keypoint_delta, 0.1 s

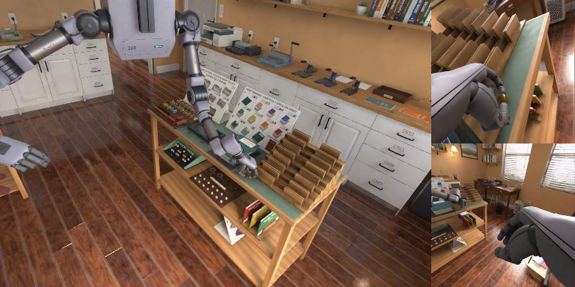R -528 559 649, 33 85 41, 90 -15 -41, 14, tips 15 32 125, 22 62 125, 5 61 126, -11 40 66, -27 37 60. L 234 860 969, 0 100 0, -100 0 4, 7, tips 15 -30 108, 22 -60 110, 5 -44 65, -12 -41 57, -27 -39 53. Base. Camera 867, 5 56 82, 100 -8 0

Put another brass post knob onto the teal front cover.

R500500500504500498496501502t500500500i500500500r500500500l500500500 L499465501508500499494500499t501492498i499509495m500500499r500499499l500499499 B500500500
